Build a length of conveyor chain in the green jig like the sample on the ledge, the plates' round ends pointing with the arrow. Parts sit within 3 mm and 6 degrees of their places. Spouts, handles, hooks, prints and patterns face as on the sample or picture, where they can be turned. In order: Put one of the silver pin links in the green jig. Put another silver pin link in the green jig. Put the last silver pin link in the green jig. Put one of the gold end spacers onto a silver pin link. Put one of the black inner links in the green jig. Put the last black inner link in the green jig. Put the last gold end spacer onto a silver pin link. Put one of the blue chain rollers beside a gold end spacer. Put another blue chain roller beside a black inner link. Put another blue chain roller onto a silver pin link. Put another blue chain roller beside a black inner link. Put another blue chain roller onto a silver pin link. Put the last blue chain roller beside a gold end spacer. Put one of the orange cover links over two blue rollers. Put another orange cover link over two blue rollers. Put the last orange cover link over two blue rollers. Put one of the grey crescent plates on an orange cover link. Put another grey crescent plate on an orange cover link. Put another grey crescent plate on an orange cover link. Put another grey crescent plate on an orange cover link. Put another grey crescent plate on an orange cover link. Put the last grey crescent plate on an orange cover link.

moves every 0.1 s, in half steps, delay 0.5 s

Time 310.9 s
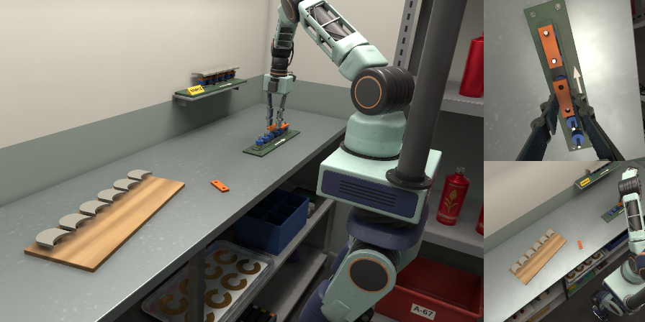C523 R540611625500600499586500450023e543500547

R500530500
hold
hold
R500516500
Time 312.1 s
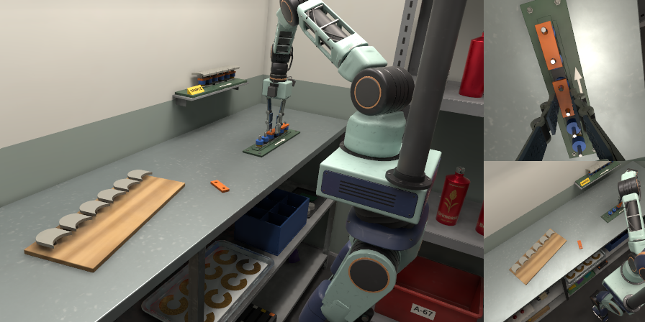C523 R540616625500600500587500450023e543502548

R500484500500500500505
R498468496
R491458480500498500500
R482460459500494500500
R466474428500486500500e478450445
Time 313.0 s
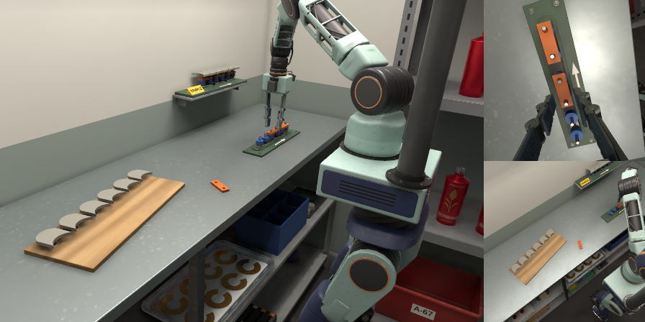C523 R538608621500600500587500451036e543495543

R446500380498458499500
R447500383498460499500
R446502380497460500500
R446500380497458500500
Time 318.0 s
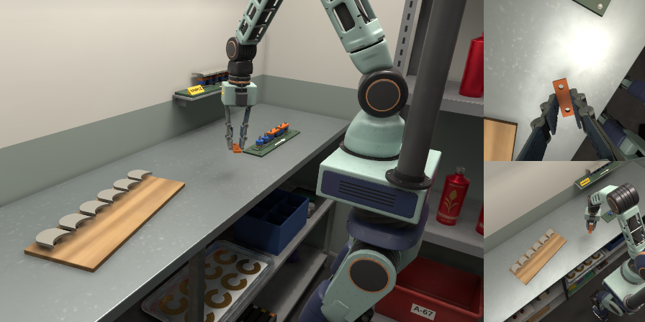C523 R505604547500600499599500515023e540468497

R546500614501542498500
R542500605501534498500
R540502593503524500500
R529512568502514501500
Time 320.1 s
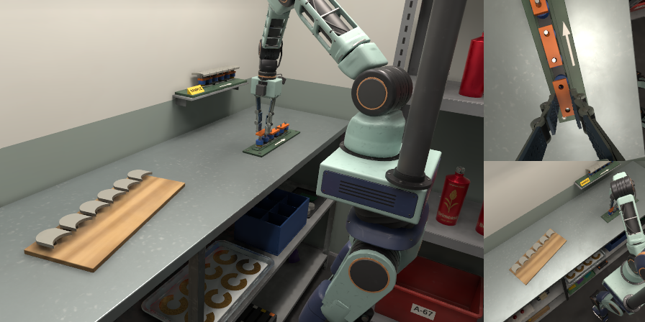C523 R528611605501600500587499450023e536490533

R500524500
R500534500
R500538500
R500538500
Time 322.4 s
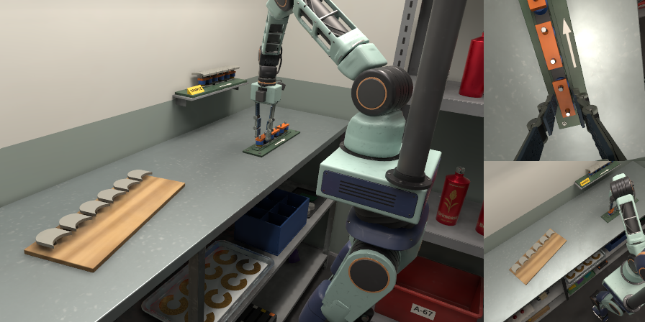C523 R529616606501600500587500450031e536492535

R500500500
R500500500500502500469
hold
hold
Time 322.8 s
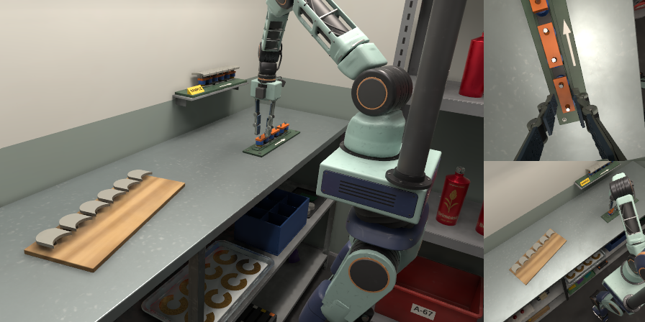C523 R528612605501600500587500450031e535491533

R500500500
hold
hold
R500504500
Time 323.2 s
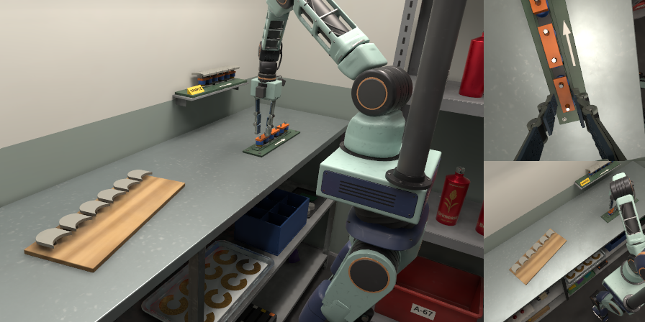C523 R528612605501600500587500450029e536491533

R500512500
R500522500
R500526500
R500524500
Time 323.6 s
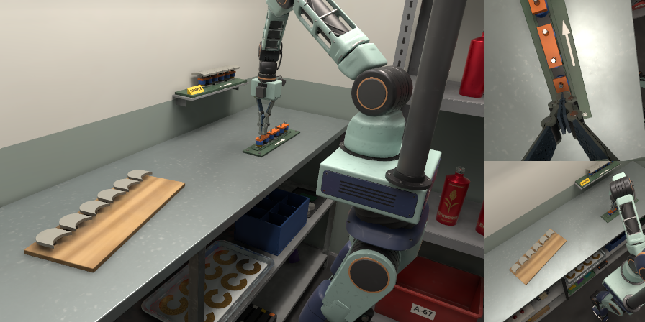C523 R528612605501600500586500450000e535491533

R500530500
R500534500
hold
hold
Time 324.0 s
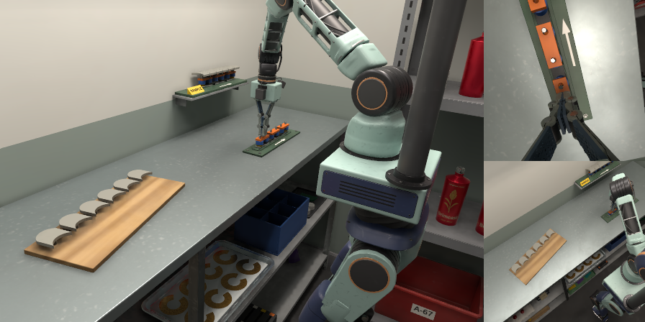C523 R528614605501600500586500450000e535492534

R500518500
R500498500498498499540
R495468496500498500540
R486440488500498500540
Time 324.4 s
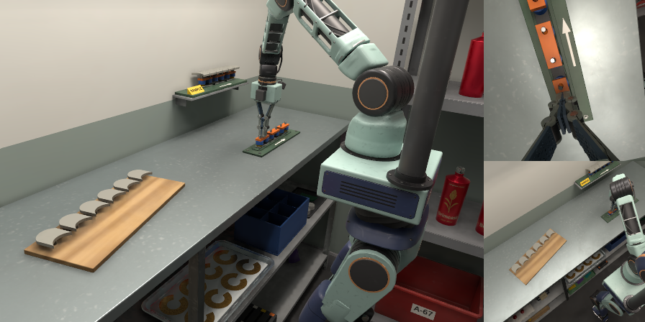C523 R528615605500600501586500450000e535493535

R466446466500492500540
R441474446500482500530
R418494427500468500500
R407498415502456501500
R402500408502446501500
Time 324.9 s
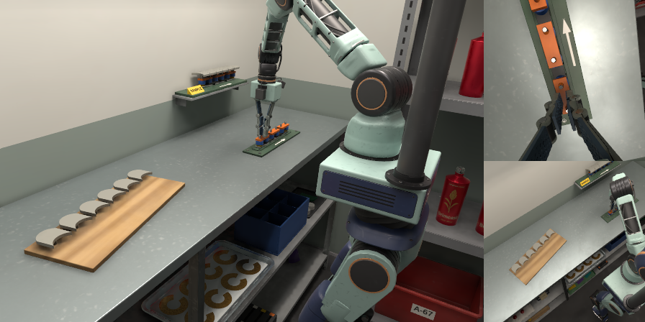C523 R528612605500600500587500450017e536491533

R401500410502440501500
R401500413500438500500e479492454
R402500411499438502500e478496458
R402500411500438503500
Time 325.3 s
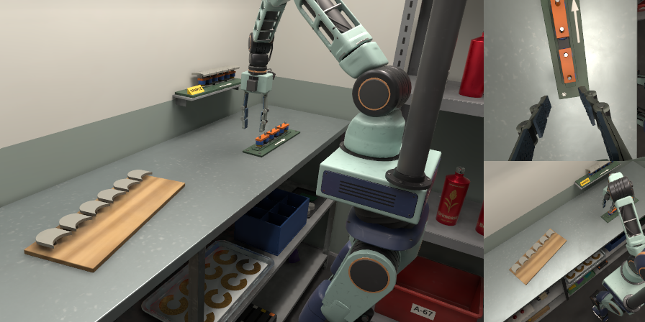C523 R516605594500600500593500463060e534484523

R402500411502438501500
R402500411502438501500
R402500411502440501500
R404500412503440503500
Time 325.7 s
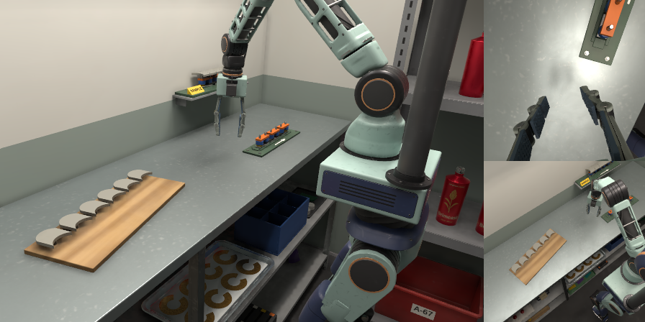C523 R495604574499600501600501505061e530480512

R402500411503438503500
R401500410502440501500
R403502414502446501500
R410508420500456503500
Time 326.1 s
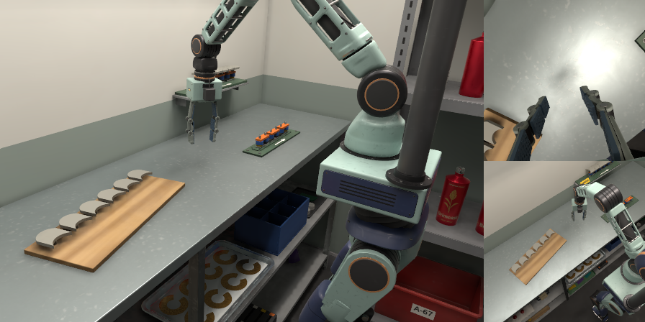C523 R474604554498600501586501551061e526481504

R423518430500470503500
R447534454502482501500
R471546473
R488540490499498502500
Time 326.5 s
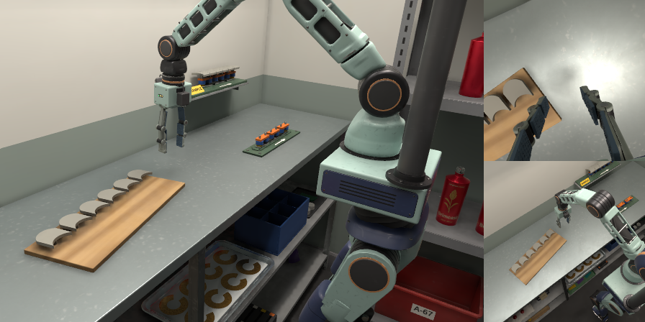C523 R453604534497600502555500584061e520485497

R497526497
hold
R502502501
hold
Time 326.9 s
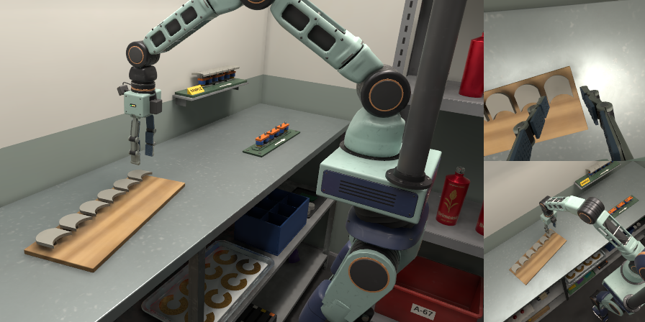C523 R437609519496600502532499595061e512494493

hold
R500506500
R500512500
R500516500
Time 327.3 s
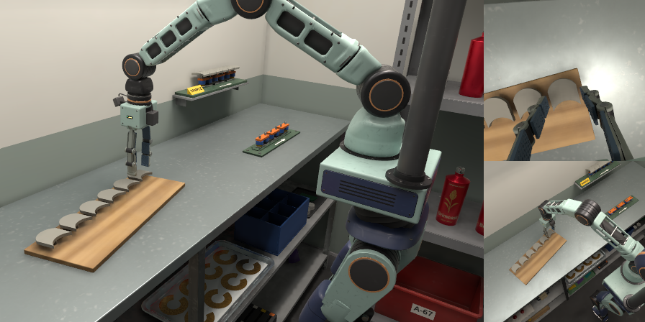C523 R435615518496600501531500595061e510498493

R497516500
R500514500
R500512500
hold
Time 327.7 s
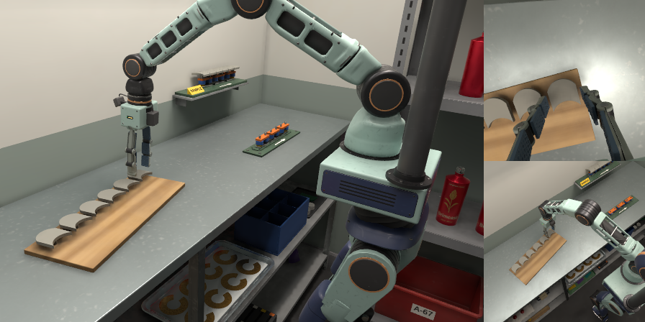C523 R435616518495600501531500595061e509498493

R500502500500500500483
R500500497
hold
hold
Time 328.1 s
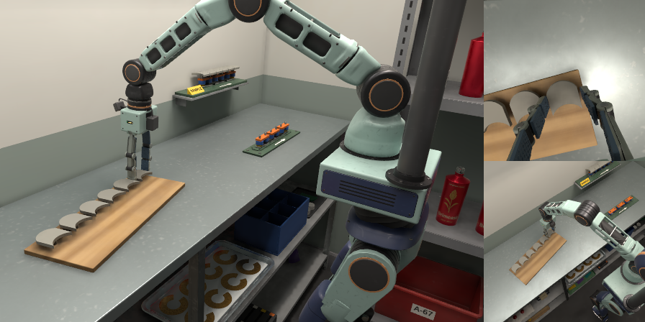C523 R435619518495600501531500595061e509500493

R500500500
hold
hold
R500490500
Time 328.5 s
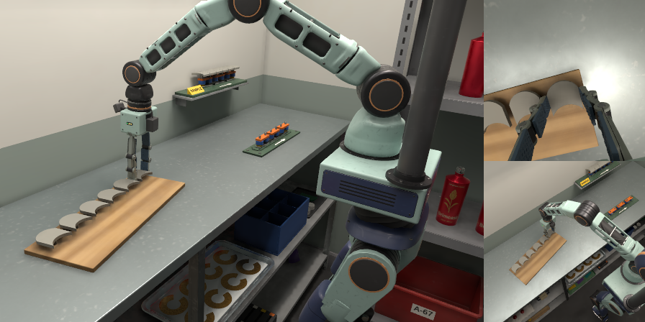C523 R435619517495600501531500595055e508500493

R500480500
R500466500
R503456503
R513436513500504500500
R527424527500508500500
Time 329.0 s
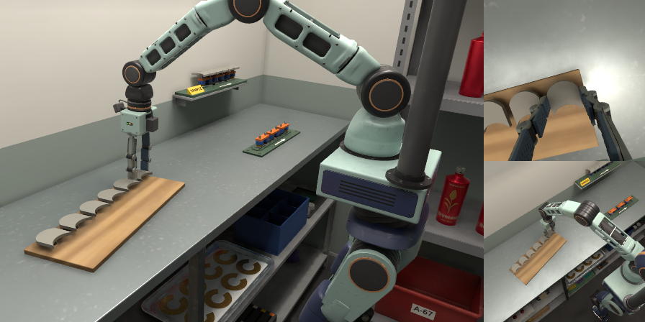C523 R435619517495600501531500595055e508500493

R549436554500514500500e538452508
R571464574498520499500
R582484586498530499500
R587494593500538497500
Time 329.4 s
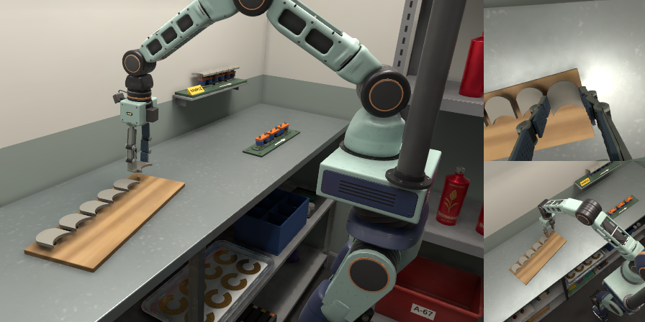C523 R435611518495600501531500595055e510496493

R588500594500540497500
R590502595498542499500
R590500598498544499500
R590500595500546497500
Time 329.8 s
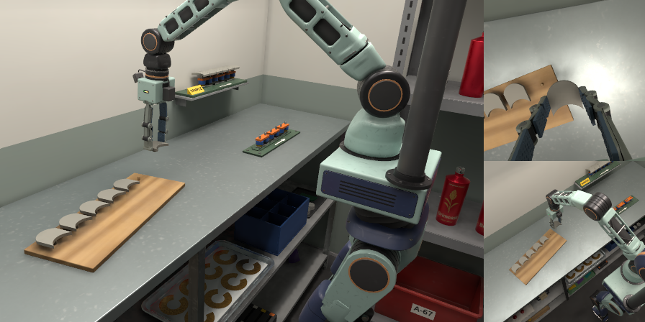C523 R447599531495600502543501590055e519486495

R588500594500544497500
R588500594501544498500
R588500597501544498500
R588500597501544498500
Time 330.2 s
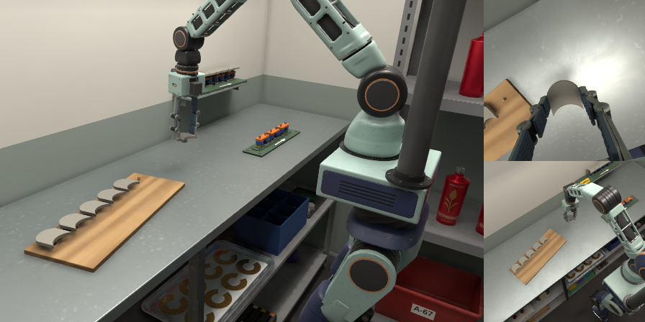C523 R469599555497600502572501570055e527480505

R588500597501544498500
R590500595501544498500
R590500595501544498500e511522546
R590500595503544500500e512526549
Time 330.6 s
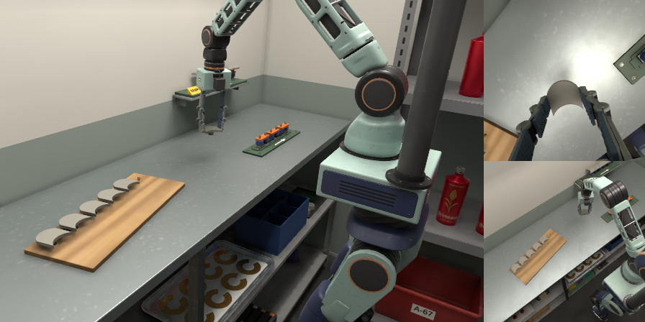C523 R488599576499600503591500542055e531480513

R588500594503544500500e516528552
R588500597503544500500e520534558
R587500596503542500500e521540562
R588500594503542500500
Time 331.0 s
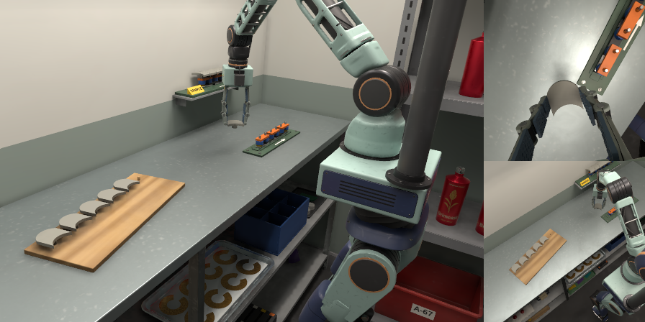C523 R505599594500600503599499513055e534482521

R590498595503538500500
R588498597503532500500
R584500590503524500500
R574502580503516500500
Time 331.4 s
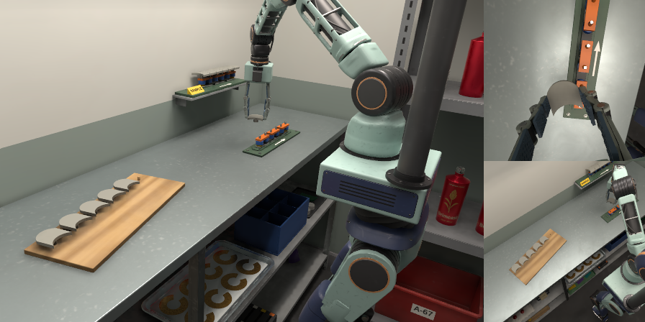C523 R524599616502600504598499480055e537489533

R555512559503508500500
R536522541502504501500
R519522524
R508518509
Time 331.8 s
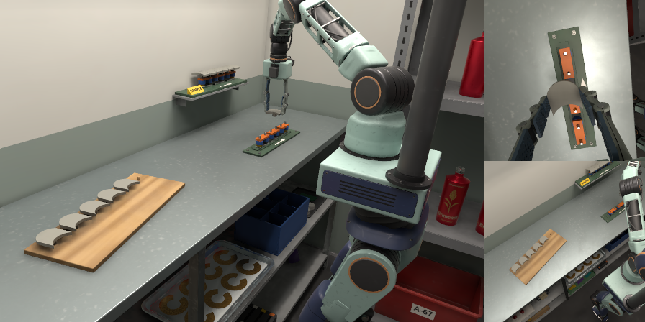C523 R543599637503600504589499455055e545500548

hold
R498504499501500498500
hold
hold
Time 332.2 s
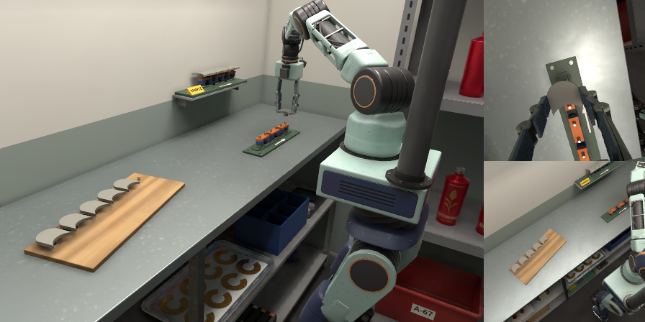C523 R553602648503600504586499449055e554512559

R498504499
R498510499
R498514499499500502500
R500512497
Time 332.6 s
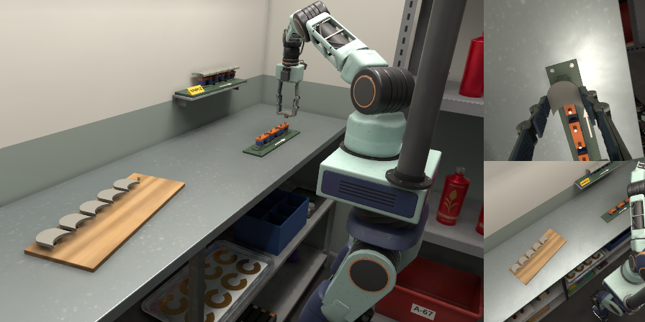C523 R554604649503600505586500450055e555513560

R501510498
R500508500
R500510500
R500510500
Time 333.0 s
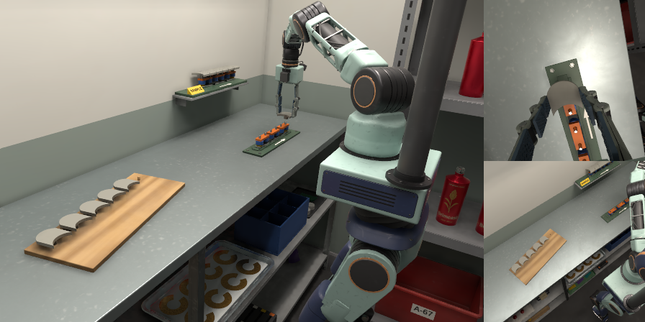C523 R554605649503600505586500450055e554514559

R500508500
hold
hold
hold
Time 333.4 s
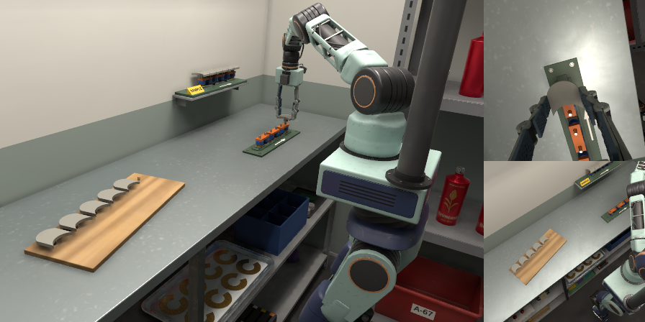C523 R554608648503600504586500450055e554515560

R500510500
R500518500
R500524500
R500528500
R500530500
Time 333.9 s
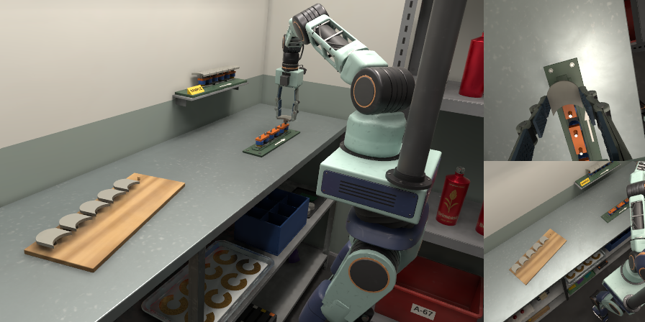C523 R554609648503600504586500450055e554515560

R500528500
R500528500
hold
hold
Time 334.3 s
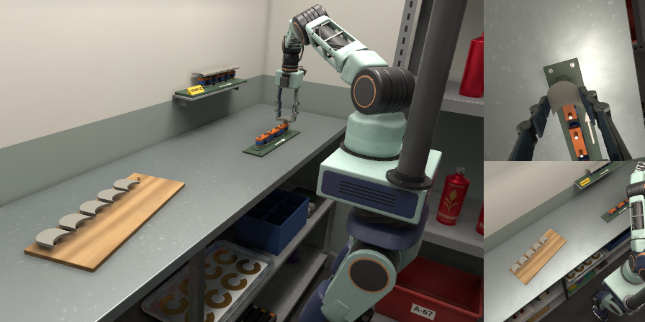C523 R554610648503600505586500450055e554516560

R500514500
R500504500
R500500500
R500500500500500500510
R500500500500500500506
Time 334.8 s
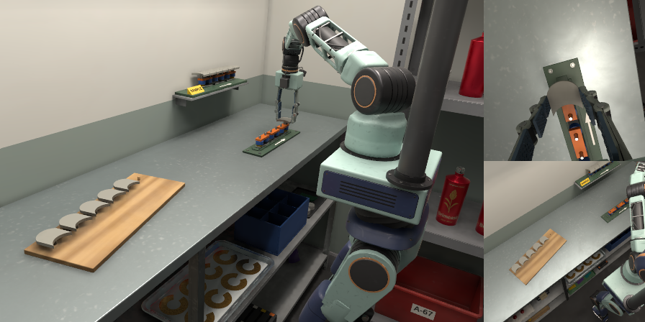C523 R554611648503600505586500450055e554517561

hold
hold
hold
hold
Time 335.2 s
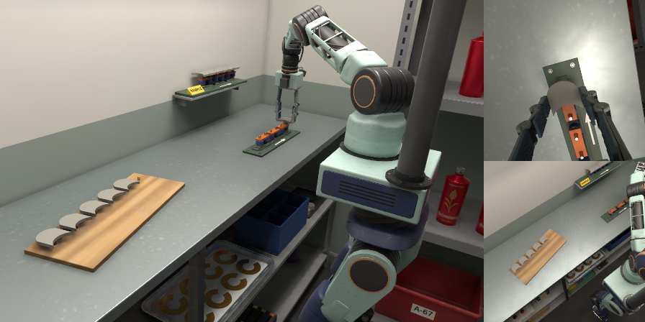C523 R554611648503600504586500449055e554516560

R498484499
R497468495
R481462479500498500500
R465468458500496500500
R440480432500490500500e448438447
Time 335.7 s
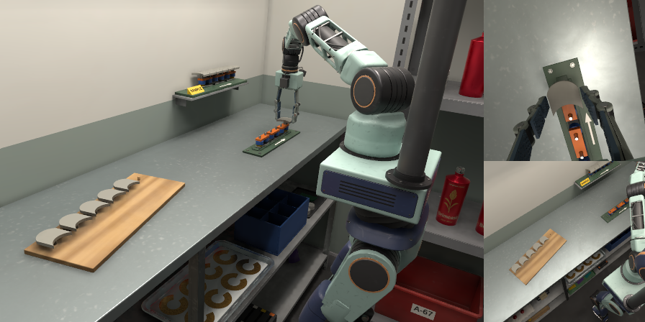C523 R554611648503600504586500450061e554516560

R424492410498484499500
R413500401497476497500
R414502400497468497500
R416502401498464499500
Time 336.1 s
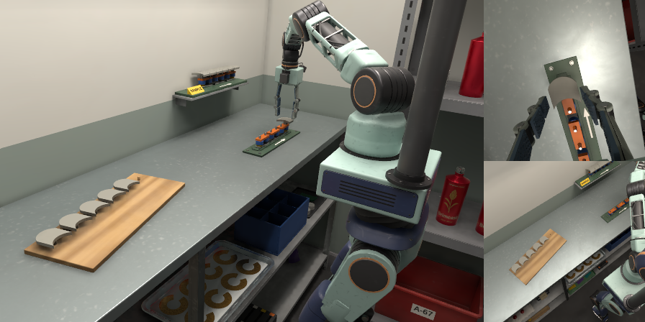C523 R552606646503600504587500450061e553512558

R413500399497460500500
R411500397496458499500
R414500400496458499500
R411500400496458499500
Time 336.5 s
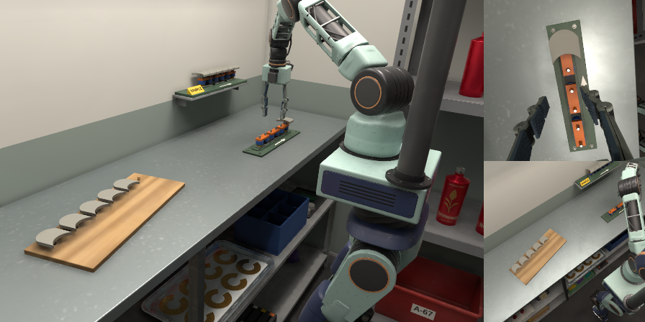C523 R537603629502600505592500461061e542498544

R414500403497460497500
R413502399498458499500e475484443
R414500400497458500500
R414500400497458500500
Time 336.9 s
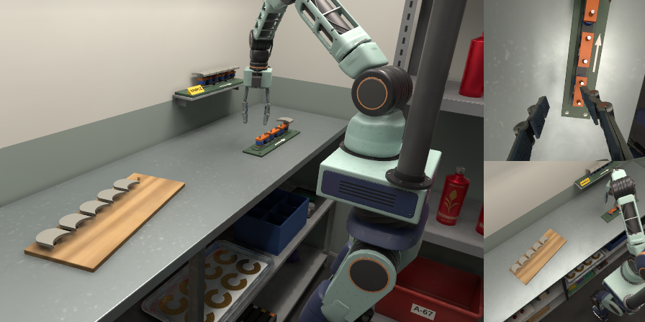C523 R519603607502600504599499489061e536487530

R414500403497460500500
R413500401497458500500
R413500401497458500500
R413500401497458500500
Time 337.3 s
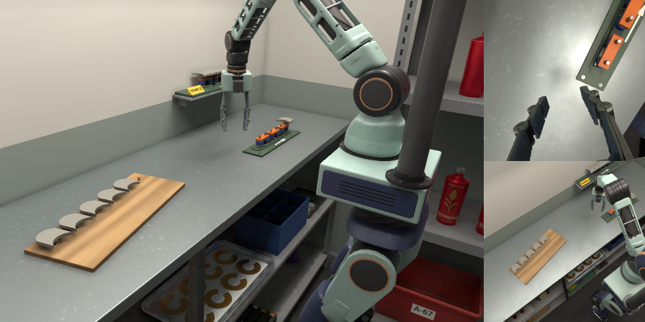C523 R500603585502600504598497520061e531482517

R414500400497460500500
R414500400497460500500
R413500399499458502500
R411500400499458502500
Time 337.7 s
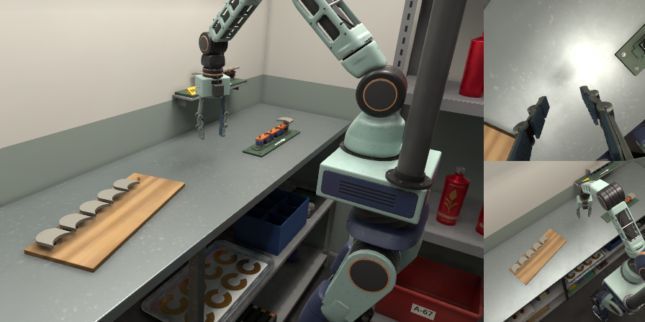C523 R481603563501600502587498550061e528481507

R413502401499460502500
R413500401499466502500e464534462
R416502404499472502500e462540461
R424514413499478502500
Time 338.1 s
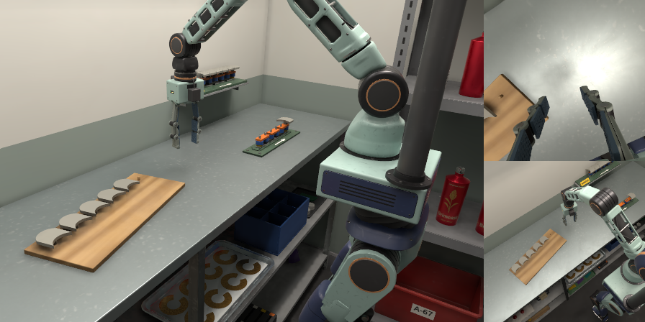C523 R463603541501600501567498574061e523483499

R435530428499486502500
R457544451499492502500
R476550472
R492540491
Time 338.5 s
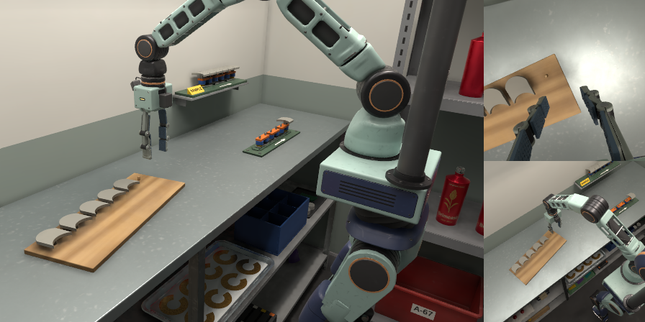C523 R444603518501600501542499591061e516489491

R497526497
hold
hold
hold
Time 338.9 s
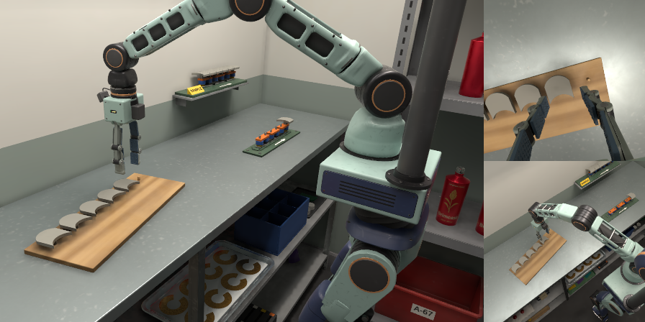C523 R431609502501600500531499595061e508500485

R502500501
hold
R502506501
R502510501
